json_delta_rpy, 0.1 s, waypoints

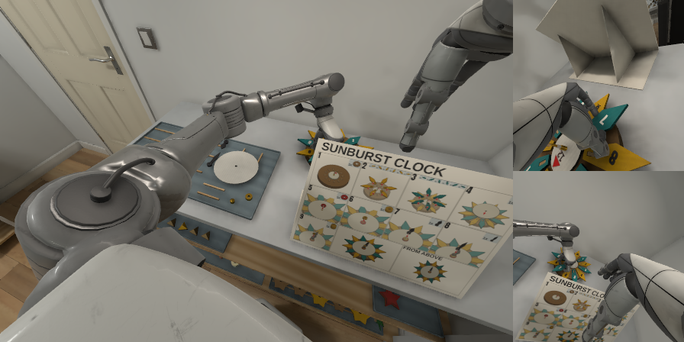R 449 1 1242, 0 0 -100, 100 0 0, 104, tips 9 -10 133, 25 112 135, 7 113 135, -11 113 131. L 680 143 904, -10 4 -99, 35 94 0, 17, tips 16 -28 122, 17 -74 123, 7 -48 70, -11 -46 61. Base. Head 35 48. Camera 121 46 1399, 54 38 -75, 57 -82 0

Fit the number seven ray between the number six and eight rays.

{"right": {"position": {"x": -0.1, "y": 0.1, "z": 0.1}, "rotation": {"roll": 0.0, "pitch": -0.1, "yaw": 0.0}, "thumb": {"thumb_x": 0.0, "thumb_y": 0.1, "thumb_z": 0.0}, "index": {"index_x": 0.0, "index_y": -0.1, "index_z": 0.0}, "ring": {"ring_x": 0.0, "ring_y": -0.1, "ring_z": 0.0}}, "left": {"position": {"x": -0.1, "y": -0.3, "z": -7.6}, "rotation": {"roll": -0.1, "pitch": 0.0, "yaw": -0.1}, "grip": 0.02, "thumb": {"thumb_x": -0.1, "thumb_y": -3.3, "thumb_z": -0.8}, "index": {"index_x": 0.2, "index_y": 4.5, "index_z": -1.2}, "middle": {"middle_x": 0.0, "middle_y": -0.1, "middle_z": 0.0}, "ring": {"ring_x": 0.0, "ring_y": 0.8, "ring_z": 0.3}}, "head": {"pan": 0.1, "tilt": 0.0}}
